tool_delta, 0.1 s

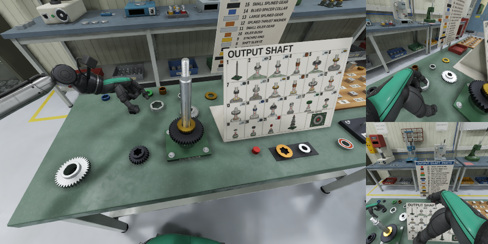R 300 -30 279, -61 79 7, 11 0 99, 96, tips 15 -12 123, 21 106 124, 4 106 125, -13 107 122, -28 104 102. L -161 330 390, 59 79 -19, -31 0 -95, 40, tips 15 -9 125, 15 -84 126, 6 -43 74, -10 -40 66, -22 -39 60. Base. Camera 431, -2 75 66, 100 3 0

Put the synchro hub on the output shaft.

R500500500t500500500 L452485478506499492498t500497500i500503500m500500500r500500500l500500500 B500500500
